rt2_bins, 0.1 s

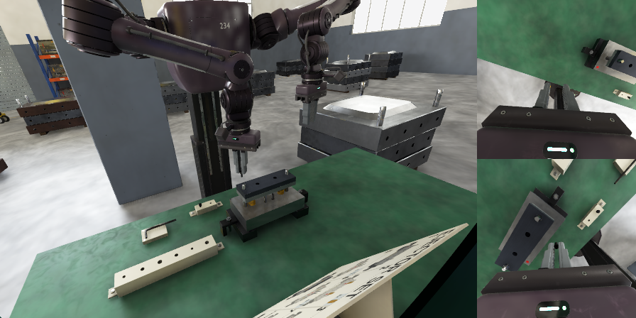R 381 -55 158, -1 0 -100, -74 -67 1, 8. L 342 234 245, 0 0 -100, 26 -97 0, 25. Base. Camera 901 -290 481, -82 36 -45, 44 90 -7

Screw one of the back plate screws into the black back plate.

0 137 140 136 128 128 136 255 128 128 128 128 128 128 197 128 128 128
